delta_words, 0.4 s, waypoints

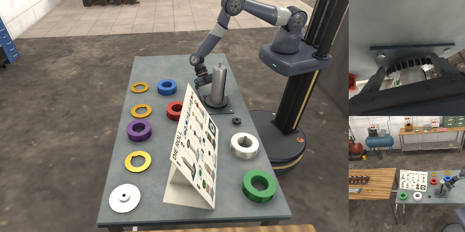R 180 786 1080, 33 70 -63, 89 0 46, 104. Base. Camera 815, -2 65 76, 100 4 0

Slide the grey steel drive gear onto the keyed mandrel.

R down 3 near 2 tipaway 0 open 6 B500500500
